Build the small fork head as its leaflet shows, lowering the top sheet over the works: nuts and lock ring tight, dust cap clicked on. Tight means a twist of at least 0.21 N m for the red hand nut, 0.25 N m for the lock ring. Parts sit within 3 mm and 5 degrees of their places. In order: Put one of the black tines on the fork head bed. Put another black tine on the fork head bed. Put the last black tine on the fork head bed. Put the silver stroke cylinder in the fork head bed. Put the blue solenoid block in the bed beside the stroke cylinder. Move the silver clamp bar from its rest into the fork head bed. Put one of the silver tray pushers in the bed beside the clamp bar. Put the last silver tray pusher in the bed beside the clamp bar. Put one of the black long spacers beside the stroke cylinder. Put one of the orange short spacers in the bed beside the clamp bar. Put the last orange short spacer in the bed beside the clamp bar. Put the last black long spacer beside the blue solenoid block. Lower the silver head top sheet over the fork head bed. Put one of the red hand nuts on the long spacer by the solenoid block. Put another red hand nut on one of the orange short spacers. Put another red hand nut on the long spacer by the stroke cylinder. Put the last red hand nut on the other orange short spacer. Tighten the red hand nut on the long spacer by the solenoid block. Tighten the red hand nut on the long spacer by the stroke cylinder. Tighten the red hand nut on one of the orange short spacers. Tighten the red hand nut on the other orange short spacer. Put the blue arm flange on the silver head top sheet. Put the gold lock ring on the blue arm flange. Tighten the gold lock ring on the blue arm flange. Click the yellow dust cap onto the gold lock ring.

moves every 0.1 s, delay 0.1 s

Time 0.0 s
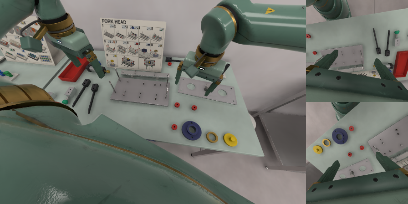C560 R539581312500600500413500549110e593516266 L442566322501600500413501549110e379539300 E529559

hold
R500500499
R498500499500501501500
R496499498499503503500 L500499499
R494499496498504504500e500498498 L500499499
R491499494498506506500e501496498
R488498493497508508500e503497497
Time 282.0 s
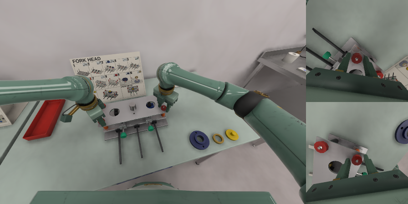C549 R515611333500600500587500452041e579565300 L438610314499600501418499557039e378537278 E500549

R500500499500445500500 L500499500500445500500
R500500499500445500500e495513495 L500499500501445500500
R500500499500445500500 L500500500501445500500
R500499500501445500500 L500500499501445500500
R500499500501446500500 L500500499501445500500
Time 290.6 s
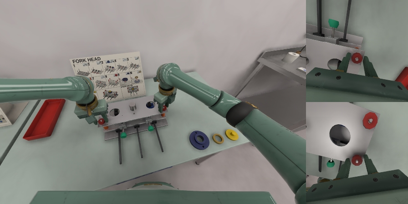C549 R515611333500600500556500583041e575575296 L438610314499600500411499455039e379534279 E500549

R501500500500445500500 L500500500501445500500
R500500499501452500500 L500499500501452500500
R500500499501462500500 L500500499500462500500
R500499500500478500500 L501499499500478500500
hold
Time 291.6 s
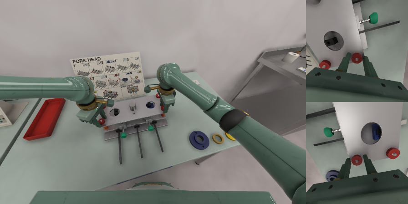C549 R515612333500600500473500596027e572580294 L438611314499600500478500403028e379531279 E500549

hold
R500500499500502500500 L500500499500503500500
R500500499500515500500e500499501 L500500499500515500500
R500500499500530500500 L500500499500529500500
R500500499500543500500 L500500500500543500500
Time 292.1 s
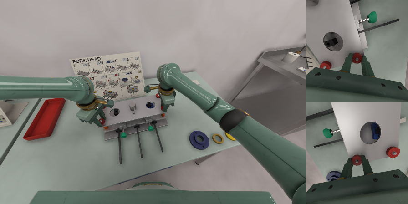C549 R515612333500600500487500599027e572579294 L438611314499600500463500407028e379532279 E500549

R500500499499552500500 L500500500499552500500
R500500499499555500500e507489505 L500500500499555500500e499503500
R500500499499556500500 L500500500499556500500
R500500499499556500500 L500500499499556500500
R500500499499557500500 L500500499499557500500
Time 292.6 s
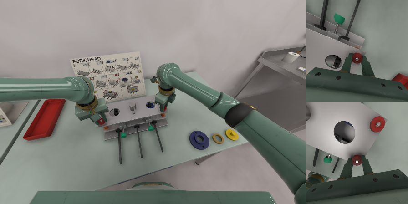C549 R515611333500600501574499567027e576572297 L438610314500600501403500477027e378535278 E500549

R500500499499557501500e505490504 L500500500499557500500
R500500499499556501500 L500500500499556500500
R500500499500556501500 L500500500499556500500
R500500499500557501500 L500500500499557500500
R500500499500557501500e503490502 L500500499499557500500
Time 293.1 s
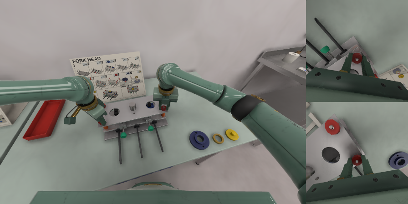C549 R515611333501600500595500470027e579565300 L438610314499600501431499572027e377539278 E500549

R500500499500557501500 L500500499498557500500
R500500500500556501500 L500500499498556500500
R500500500500557501500 L500500499498557500500
R500500500500557501500 L500500499498557500500
R500500500500557501500e503491502 L500500499498557501500
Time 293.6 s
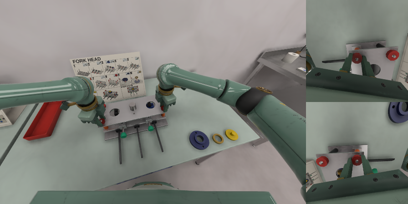C549 R515612333500600500532500405027e579560301 L438611314500600501517499598027e377542277 E500549

R500500500500556501500 L500500499498557501500
R500500500500556501500 L500500499498556501500
R500500500500556501500 L500500499498556501500e500501501
R500500500500556500500 L500500499499556501500
R500500500500557500500 L500500499499557501500
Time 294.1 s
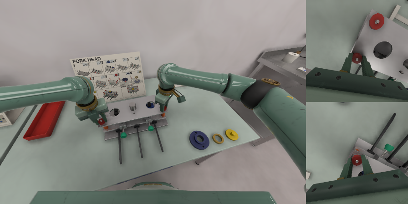C549 R516612333500600500427500432027e580552303 L438610314500600501597500524027e377544276 E500549

R500500500501557500500 L500500499499557501500
R500500500501557500500e500490501 L500500499499557501500
R500500500500556500500 L500500499499557501500
R500500500500556500500 L500500499499557501500
R500500500500555500500 L500500499498556501500
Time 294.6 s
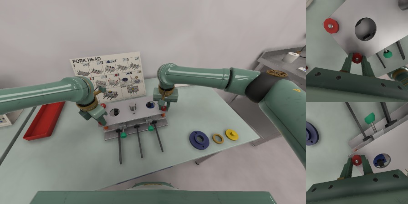C549 R515612333500600500402500519027e580548303 L438611314500600501577501437027e377547276 E500549

R500500500500549500500 L500500499498550501500
R500500500500539500500 L500500499499541500500
R500500500500522500500 L500500500499525500500
hold
L501500499500503500500
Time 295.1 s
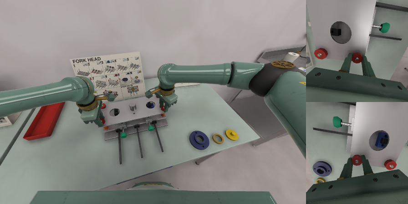C549 R515612333500600500443500582027e580542304 L438611314499600500512500401029e377550276 E500549

hold
hold
R500500500500500500515 L501500499500501500514
R500500500500500500514 L500500499500501500510
R500500499
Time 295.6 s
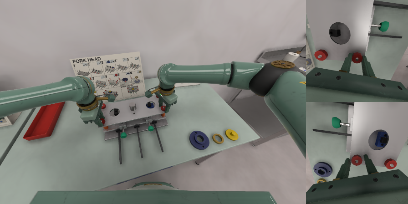C549 R515612333500600500443500582042e579542304 L438611313499600500511500401039e377550276 E500549

hold
R500499499501497500500 L500499500500497499500
R500499500501484500500 L500499500500484500500
R500500500500469500500 L500499500501469500500
R500500499500456500500 L500500500501456500500
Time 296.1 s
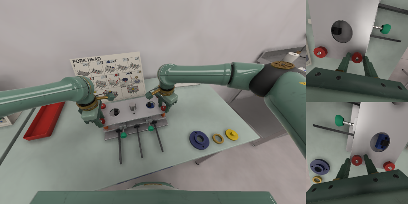C549 R515612333500600500431500572041e580542304 L438611314499600500526500403039e377550276 E500549

R500499499500448500500 L500500500501448500500
R500499499500444500500e501516498 L500499500501444500500
R500500500500444500500 L500500499501444500500
R500500500500444499500 L500500499501443501500
R500500500501444499500 L500500499501444501500e501491503
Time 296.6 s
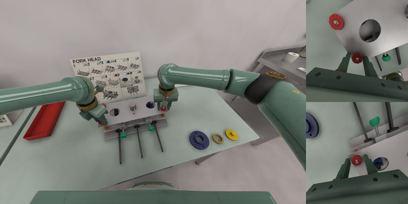C549 R515612333500600500404500474041e580551303 L438611314499600500597501477039e377547276 E500549

R500500499501443500500 L501499500501443500500
R501500499500443500500 L500499500501444500500
R500500499500443500500 L500499500501443500500
R500499500500444500500 L500499500501443500500
R500500500500443500500e498515497 L500500499501443500500
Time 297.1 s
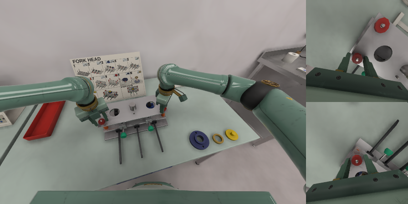C549 R515612333499600500474500403041e580557302 L438611314499600501569500572039e377543277 E500549

R500500500501443500500 L500500499501443500500
R500500499501443500500 L500500499500443500500
R500499500501443499500 L501499500500443500500
R500500499500443499500 L501499500501444501500e501490503
R500500500500444500500 L500499500501444501500
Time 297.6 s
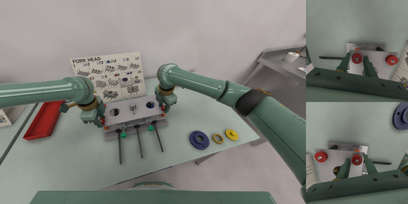C549 R515612333500600500571500430041e579563300 L438611314499600501472499596039e377540278 E500549

R500500500500444500500e497515495 L500500499501444500500
R500499500501444500500 L500500499501443500500
R500500499501444500500 L500500499501444500500
R500500499500444500500 L500499500501444500500
R500500499500443500500 L500499500501443500500
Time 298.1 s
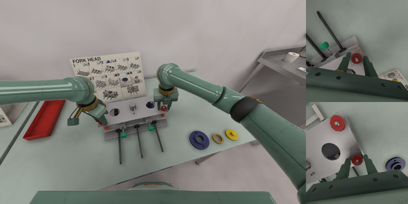C549 R515612333500600500597500525041e577569298 L438611314499600501403499525039e378537278 E500549

R500500499500445500500e494514495 L501499499501445500500
R500499500501452500500 L500500499500451500500
R500500500501460500500 L500500499500460500500
R500500500500477500500 L500499500501477500500
R500499499500492500500 L501499500501492500500
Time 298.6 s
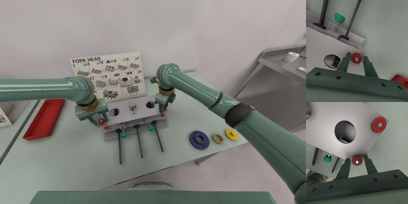C549 R515612333500600500551500586041e575575296 L438611314499600500414499449039e379534279 E500549

R501499499
hold
R500500500
hold
R500500500500500500460 L500500499500500500461
hold
